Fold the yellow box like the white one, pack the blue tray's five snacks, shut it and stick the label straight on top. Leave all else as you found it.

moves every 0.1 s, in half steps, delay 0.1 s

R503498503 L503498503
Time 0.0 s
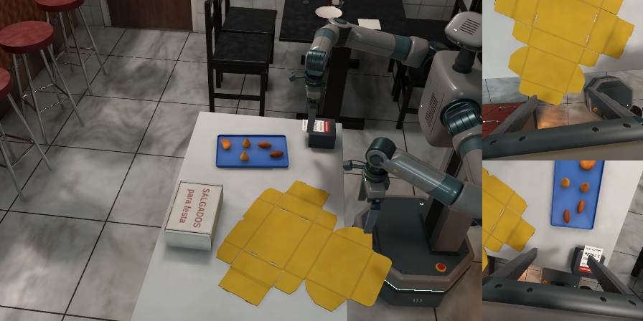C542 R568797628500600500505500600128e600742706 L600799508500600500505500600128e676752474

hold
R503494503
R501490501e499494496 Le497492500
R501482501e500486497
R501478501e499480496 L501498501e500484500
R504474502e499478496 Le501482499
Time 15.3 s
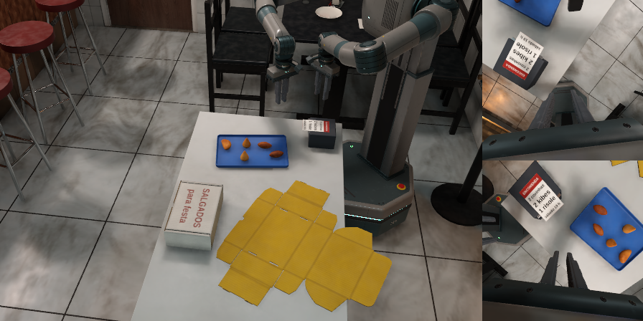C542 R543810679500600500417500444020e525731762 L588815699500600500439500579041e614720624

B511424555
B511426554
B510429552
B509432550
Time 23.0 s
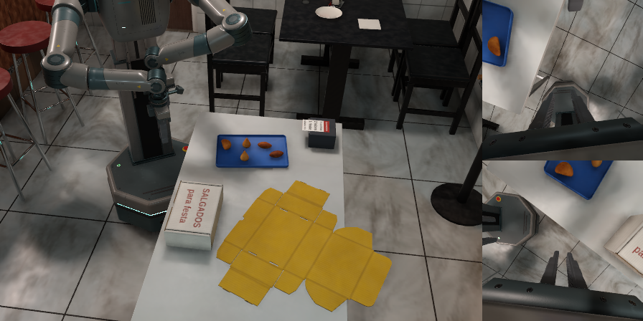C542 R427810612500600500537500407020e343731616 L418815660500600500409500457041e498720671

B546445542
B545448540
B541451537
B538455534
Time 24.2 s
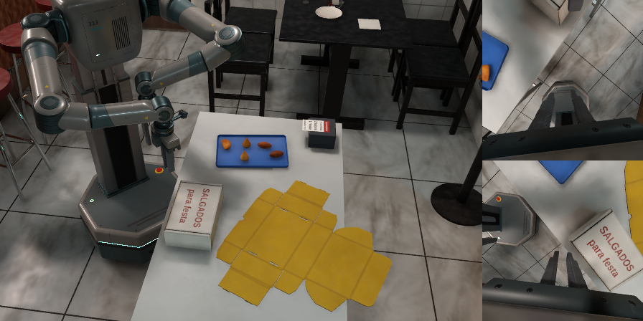C542 R436810574500600500557500418020e354731555 L416815619501600500422501438041e491720647

B512496506
B518493510
B524490513
B530489516
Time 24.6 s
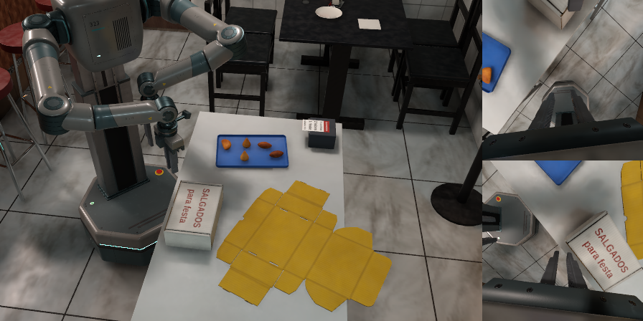C542 R442810570500600500559500420020e360731548 L420815614500600500423500436041e494720643

B535488519
B540486522
B544484524
B547483526
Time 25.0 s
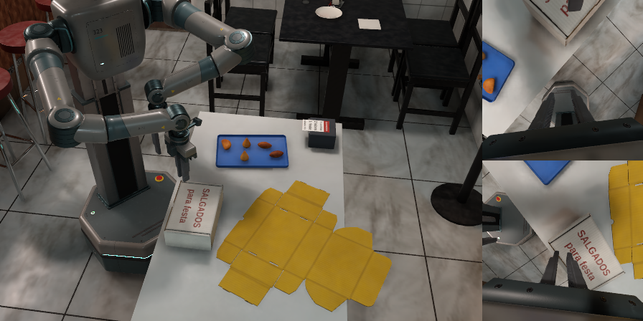C542 R454810559500600500564500423020e374731532 L430815602500600500427500431041e502720635

B550482527
B553482529
B555481530
B556481531
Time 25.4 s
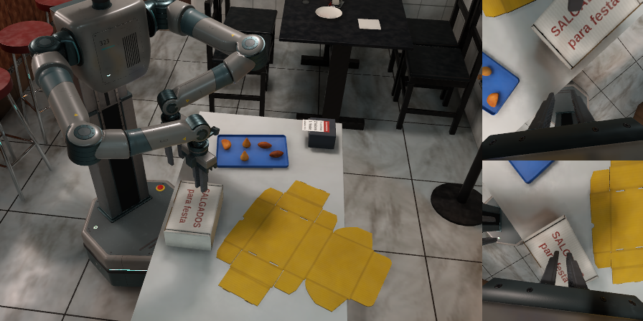C542 R469810547500600500569500428020e389731518 L442815588501600500432501427041e511720628

B556480531
B557480531
B556480530
B555481530
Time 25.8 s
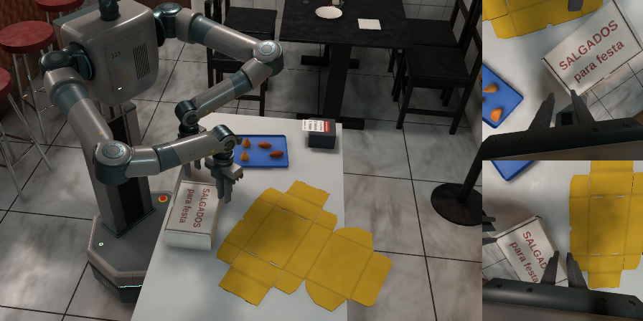C542 R490810534500600500575500434020e412731498 L459815573500600500439500421041e524720619

B552482529
B550483527
B546483525
B543485523
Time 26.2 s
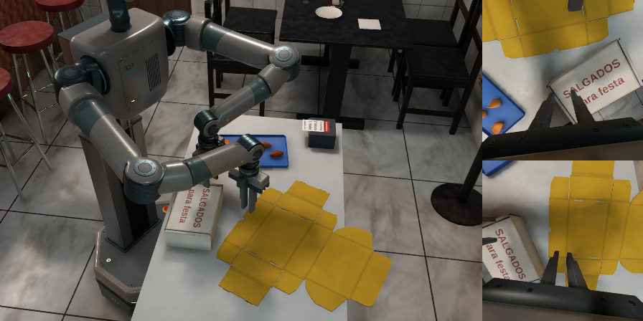C542 R512810523500600500581500441020e440731478 L478815559500600500446500416041e540720609

B538486522
B534488519
B528489516
B523492512
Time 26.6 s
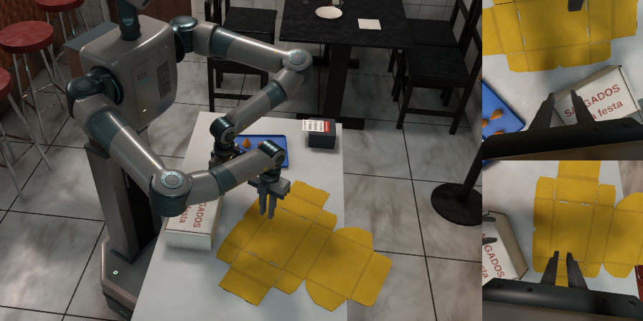C542 R526810517500600500584500446020e457731468 L490815551500600500451501413041e549720604

B517494509
B512496506
hold
hold
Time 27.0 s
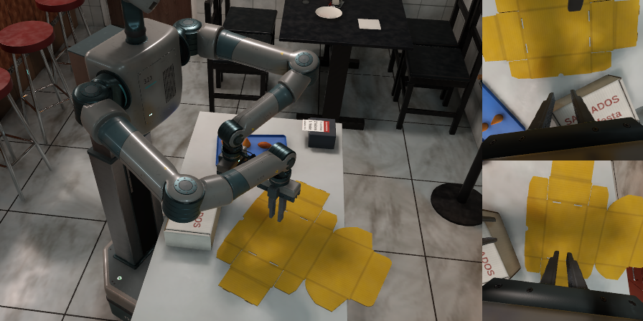C542 R531810515500600500585500447020e463731465 L494815548500600500453501412041e552720603

hold
hold
hold
hold
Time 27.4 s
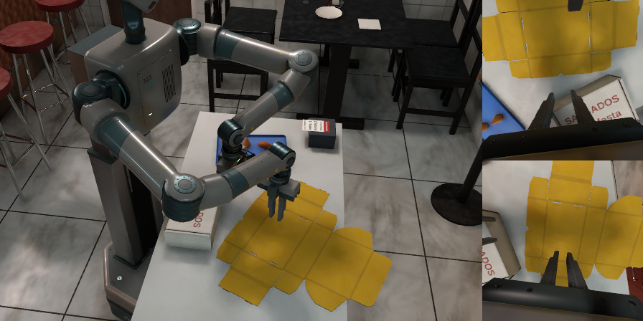C542 R531810515500600500585500447020e463731465 L494815548500600500452500412041e552720603

R500524500 L500520500
R500550503 L500540500
R498584504 L503566500
R501600504 L506580497
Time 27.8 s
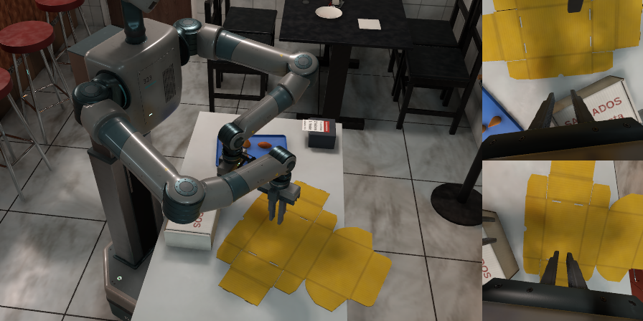C542 R531815515500600500585500447020e463733465 L494819548500600500453501412041e552723603

R498612504500498500500 L506588497
R500612503e502562526 L506590497499498501500e490560501
R500600503 L504584499
R500582503 L504576499
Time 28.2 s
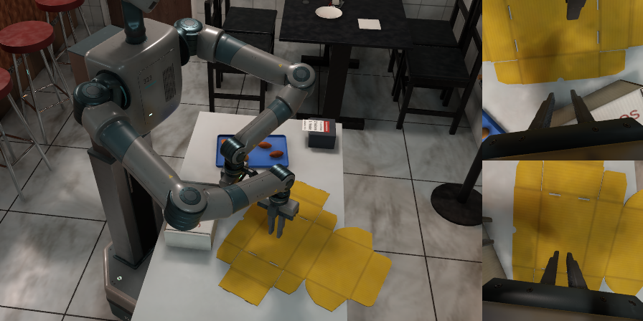C542 R531836515499600500585501448020e463746470 L496836547500600501453500412041e550735603

R500560503 L503560500
R499542501 L503542500
R500528500 L500522500
R499524501
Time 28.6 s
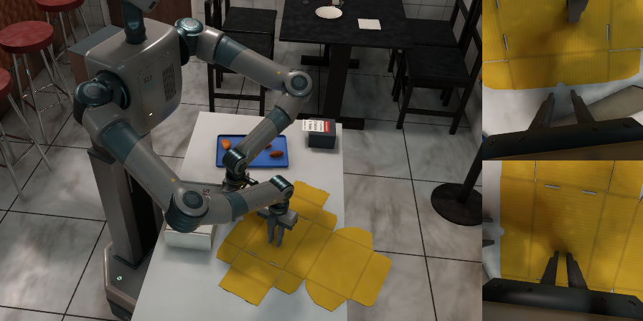C542 R531845515500600500585500448020e463751472 L497845547499600500453500412041e549741603

R499526501
R499532501
L503500500
hold
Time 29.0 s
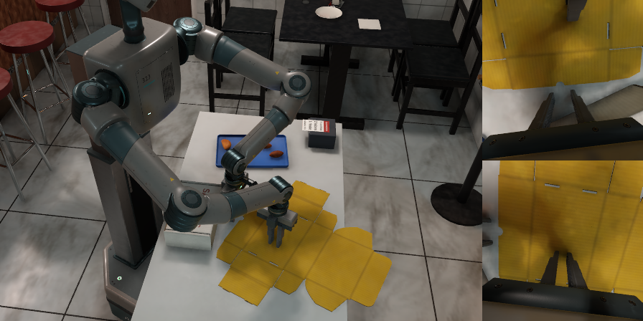C542 R531845515500600500585500448020e463752472 L496845547500600500453500412041e549742603

hold
hold
hold
L504496499
hold
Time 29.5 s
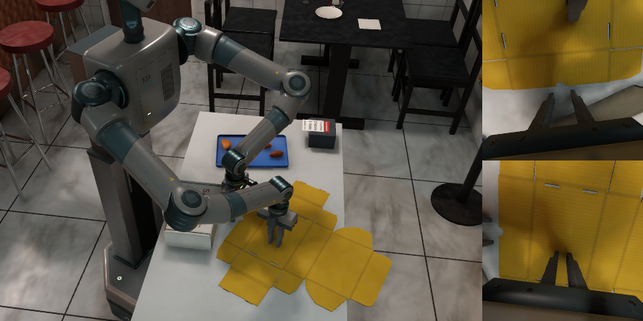C542 R531845515500600500585500448020e463752473 L496845547500600500453500412041e549742603

hold
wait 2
L504504502
R497532503 L507506502
R496532504 L508506500
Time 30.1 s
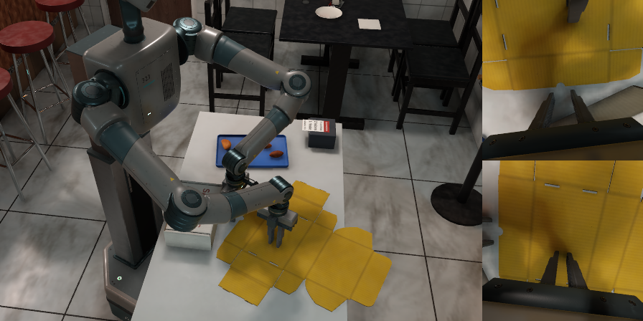C542 R531845515500600500585500448020e463752473 L497845547500600500453500412041e549742604

R493532507 L509502497
L510500493
L514500492
L517500489
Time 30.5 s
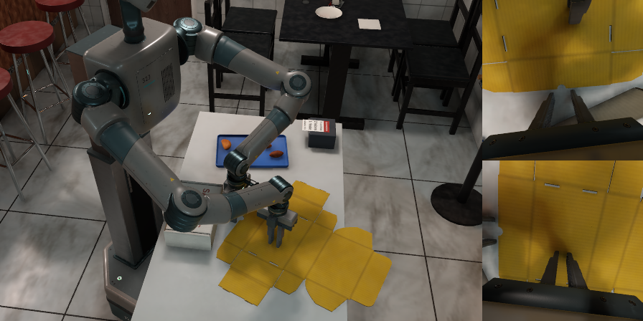C542 R531845515500600500585500448020e463752472 L498846547500600500453500412041e549742604

L519500491
L517498492493500501500
L517494492487500504500
L517492492480498505500e520496547
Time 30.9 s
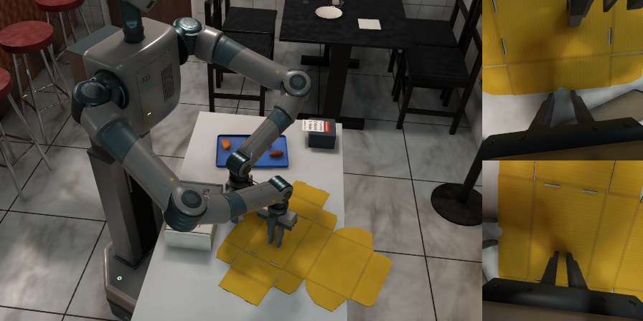C542 R531845515501600499585499448020e463752472 L499846546498600500453499412040e549742604

L517492492479500506500
L516494493484512504500
R490532507 L516496496490524498500
L514498495491524481500
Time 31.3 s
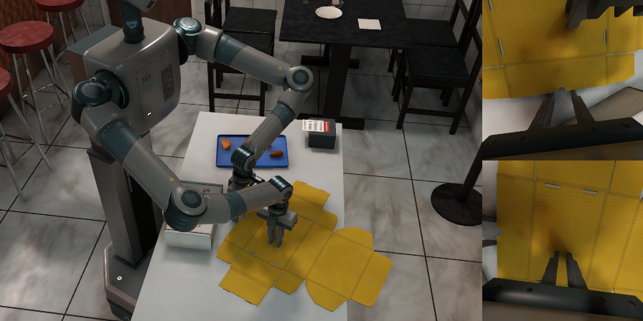C542 R531845516500600500585499448019e463752472 L500845546492599490449488415041e552741612

L514498495485514464500
R490532507 L516494491480504450500
L516490488479500446500e476524454
L517482486478498444500e472526447
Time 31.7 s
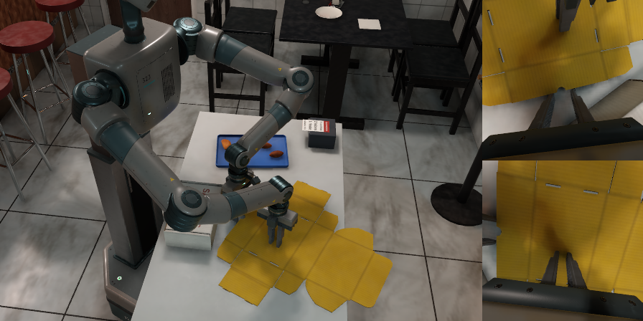C542 R532845515500600500585499448018e463752472 L501845546510598484441493420041e550744608

L519478485477498447500e468528445
L522472482477494453500e469530452
L525470479478490463500e474522461
R488532508501498501500 L529466475482488473500
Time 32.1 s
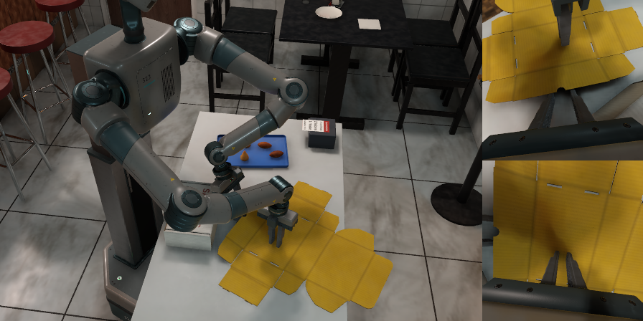C542 R532845515501600500585499448018e463752472 L502841545538589473442500418041e545749599

L532468475488488481500
R491532505 L535470476492492488500
R494532503 L533474477
L537476478
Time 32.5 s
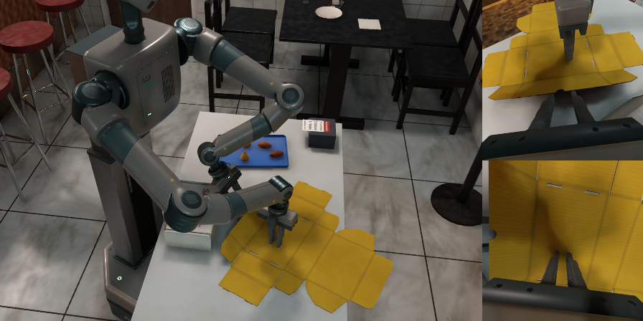C542 R532845515501600500585499448018e463752472 L507836541548582471448500415041e544748597

L540478476
L545482474500498500500e515466508
L546488473e514466506
L546494473
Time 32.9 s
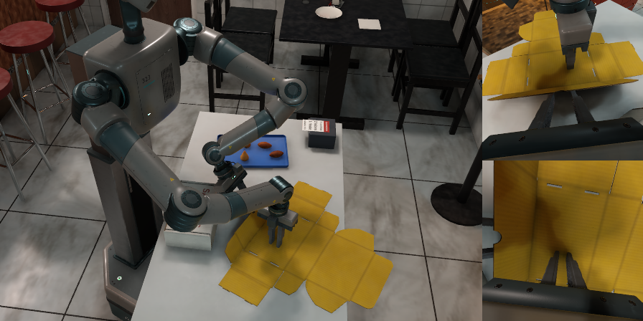C542 R532845515500600500585500448018e463752473 L512833538549582470447500415041e546744598

L545498474
L543506476
L540510476
L536514480
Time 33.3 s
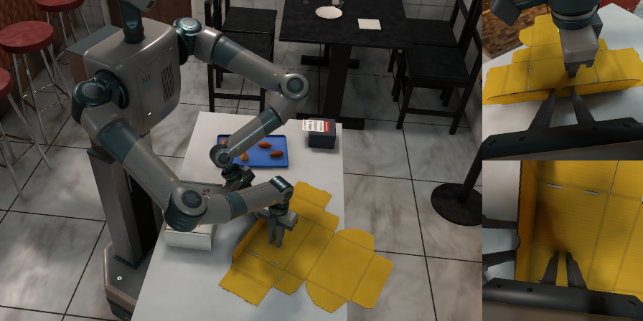C542 R532845515500600500585500448018e463752473 L519833534549582471448500415041e548741600

L530516482
L523516487e501500501
L519514491
L511510495
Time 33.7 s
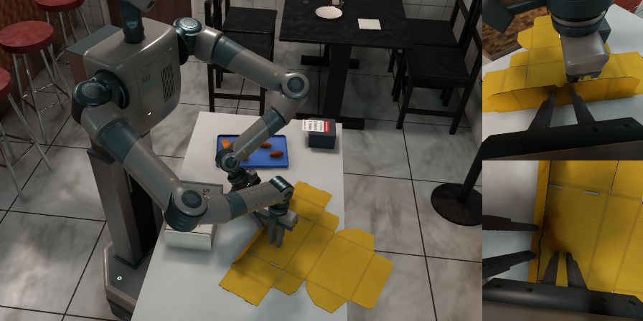C542 R532845515500600500585500448018e463752473 L524835531549582470448500415041e548741600

hold
hold
hold
L486494532510504513500
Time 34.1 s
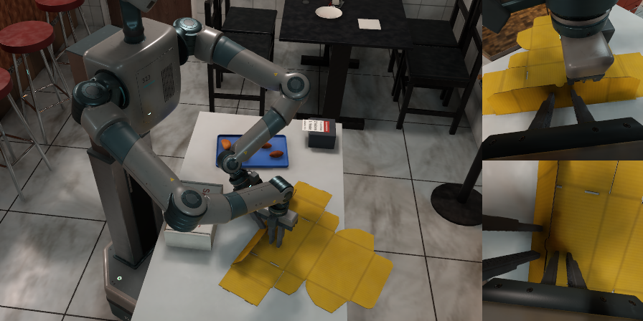C542 R532845515500600500585500448018e463752473 L525836530549582470448500415041e548741600

L471486566519506526507e530460543
L475486595527510538500e542444571
L490492606531510542509e544438585
L511502608531512545500e542442600
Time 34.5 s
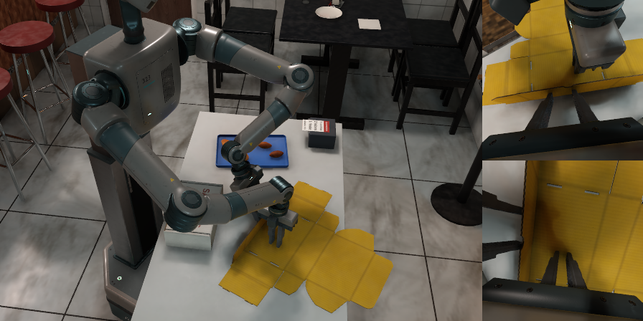C542 R532845515500600500585500448018e463752473 L521834541535591477444501417057e552736606

L528508605531510545510e538444604
L550512599531510545500
L563510584530514540508
L557506551522530529500
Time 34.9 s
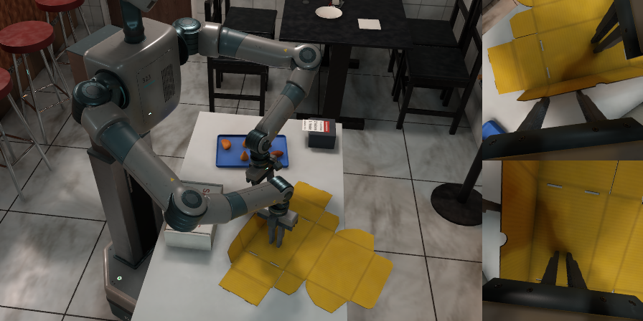C542 R532845515500600500585500448018e463752473 L528836560507600496438501422075e559725627

L543502520511546514505
L528500495504560504500
L523500487503564500500e498482477
L519500479501566499500e497484473
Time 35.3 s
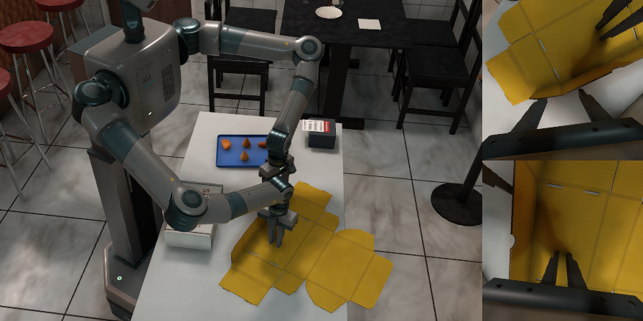C542 R532845515500600500585500448018e463752472 L534836562500600500417500444080e560722628

L513500476500566500500e497484473
L511500473500562500500
L506500472500560500492
L502500470500558500500
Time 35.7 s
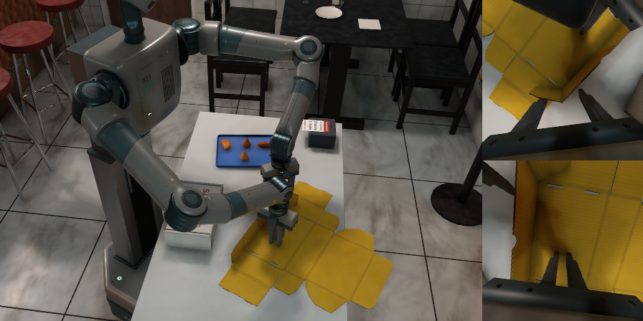C542 R532845515500600500585500448018e463752472 L536836558500600500402500478072e559720624

L495500469500556500489
L491500470499556499500
L485500473499554499482e491494464
L482500475500552500500
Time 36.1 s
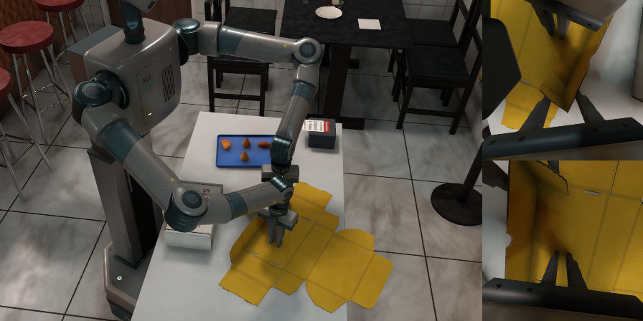C542 R532845515500600500585500448018e463752472 L535836554500600500400500508049e558720620

L484500480500546500490
L485500484500540500481
L486500488500534500478
L489500491500528500500
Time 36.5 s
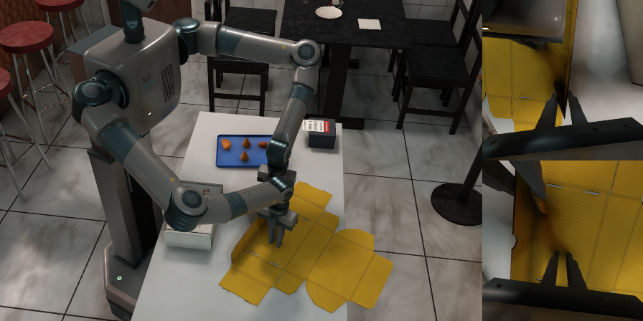C542 R532845515500600500585500448018e463752473 L532836551500600500407500537012e557718615

L492496491500520500507
L495472494500512500500
L497442497
L503416503499504501500e505436520
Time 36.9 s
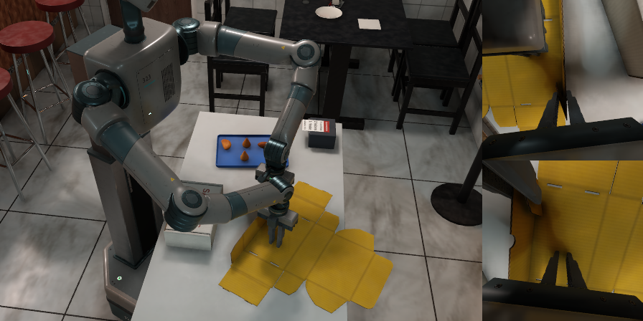C542 R532845515500600500585500448018e463752473 L531832550500600500411500546020e556716614

L517408506499504501500
L556422516500508500500
L600446524501510501500
L636474528501512501500
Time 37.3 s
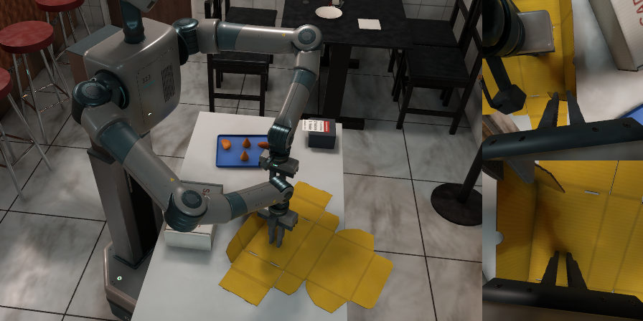C542 R532845515500600500585500448018e463752473 L538818552501600500413500549019e558706621

L651496528501510501500
L652520521500510500500e509530538
L647542513500512500500e504544513
Re503512509 L640564500499512499500e499564487
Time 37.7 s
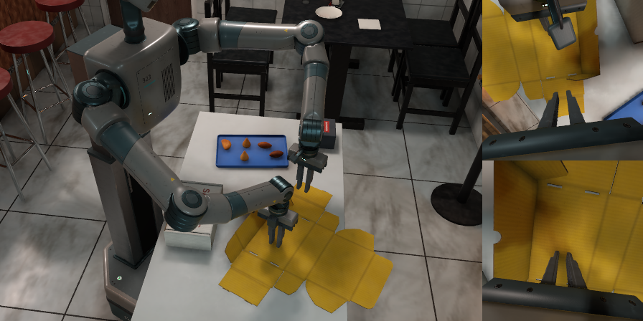C542 R532845515500600500585500448018e463752472 L561819556499600500416499554019e560708628

L630584490500512497500e494584464
L618592485500510497500e489596453
L599596486500510497500e482598449
L565586488e480582456
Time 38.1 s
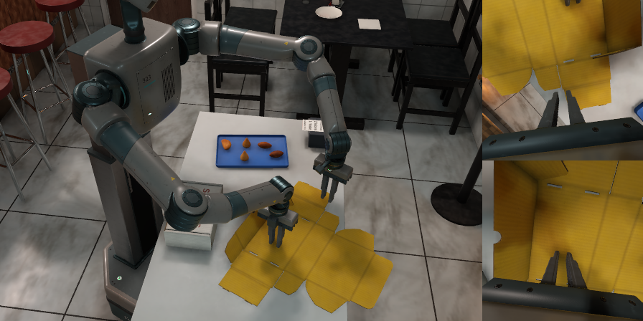C542 R532845515500600500585500448018e464751472 L583832555499600501420499560019e559720625

L533570488e483564461
L509552492e487544477
L499536493e491530484
L500520497e495516489
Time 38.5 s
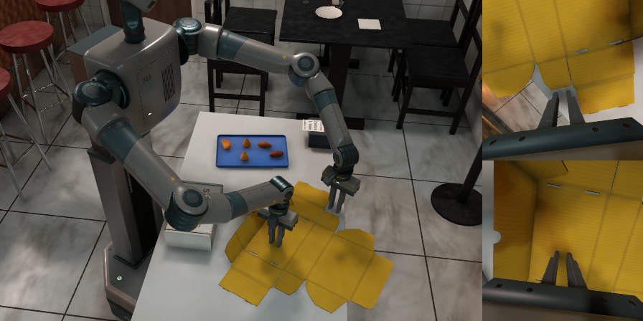C542 R532845515500600500585500448018e464751472 L589844553500600500421499561019e556733618

L500510497
hold
hold
hold
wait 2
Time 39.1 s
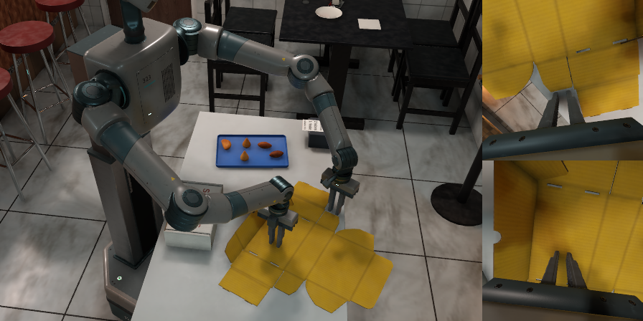C542 R532845515500600500585500448018e464751472 L589846553500600500421500561019e556734617

L497502500
hold
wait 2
L497500491
L495500486
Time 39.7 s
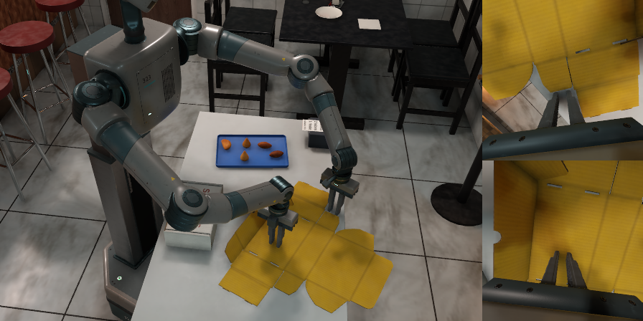C542 R532845515500600500585500448018e464751472 L589846553500600500421500561019e556734617

L492500480
L492500483499502499500
L492498483490502490500
L493496484481502480500
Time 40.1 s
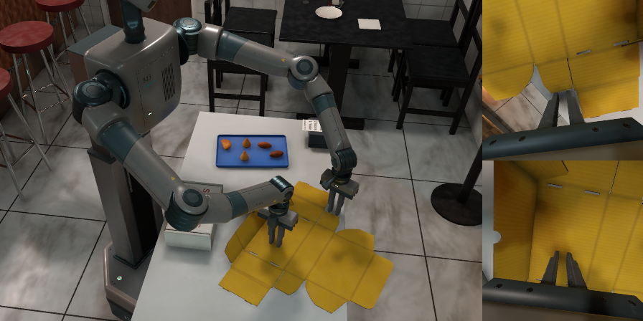C542 R532845515500600500585500448018e464751472 L588846552501600501421500561019e555734616

L492494486474502472500
L492494486473498471500e515482560
L488496487479478481500e509500538
L485500490486458494500e502510517
